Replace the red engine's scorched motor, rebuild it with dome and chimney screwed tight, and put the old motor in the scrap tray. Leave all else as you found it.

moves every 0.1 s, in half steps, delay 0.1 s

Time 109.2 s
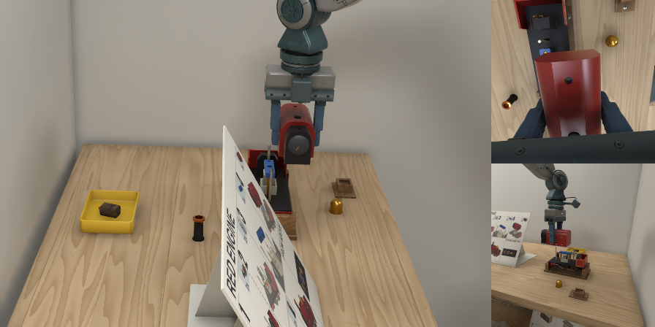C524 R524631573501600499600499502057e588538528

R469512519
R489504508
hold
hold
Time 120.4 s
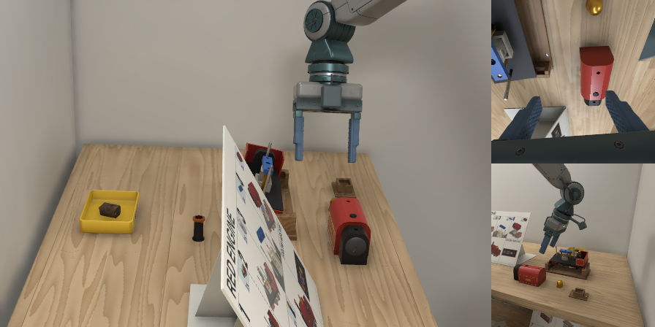C524 R536636570500595469600501505079e594537539

R406482544555506499500
R423500536544504502500
R457506522527502502500
R484504510
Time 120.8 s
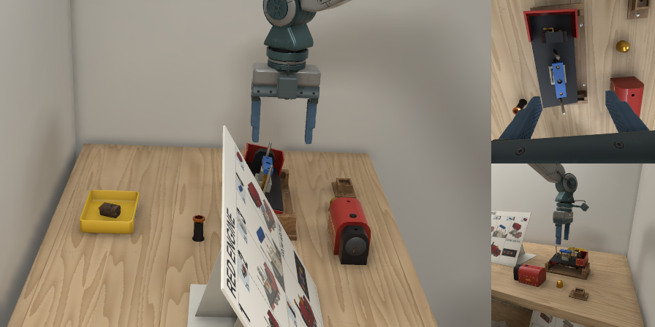C524 R520634577500600499600500502079e586540531

hold
hold
hold
hold
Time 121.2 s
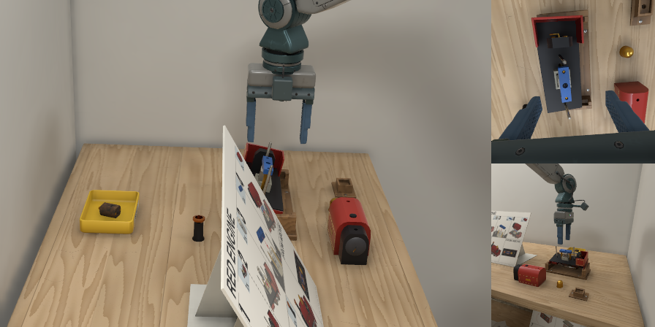C524 R520634577500600500600500502079e586540530

R496522507501500510514
R488544517500502520500
R486558522498502527500
R484558521498502527500
